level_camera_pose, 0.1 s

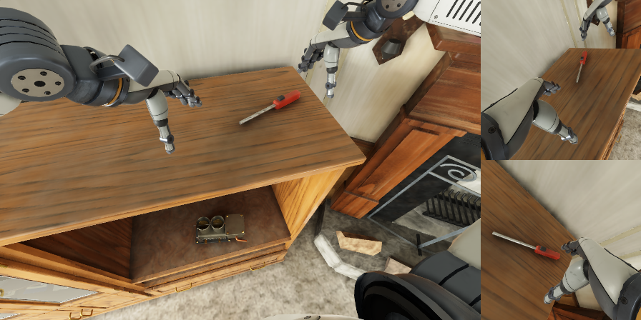R 184 275 460, 0 100 0, -38 0 92, 96, tips 15 -12 123, 21 106 124, 4 106 125, -13 107 122, -28 104 102. L -110 266 295, 23 97 5, -28 12 -95, 96, tips 15 12 123, 21 -106 124, 4 -106 125, -12 -107 122, -28 -104 102. Camera 396, 0 79 61, 100 0 0
R546569365500600500462500592096t500500500i500500500m500500500r500500500l500500500 L473567324523597505472512405096t500500500i500500500m500500500r500500500l500500500

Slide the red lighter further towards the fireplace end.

R546568365500600500462500592096
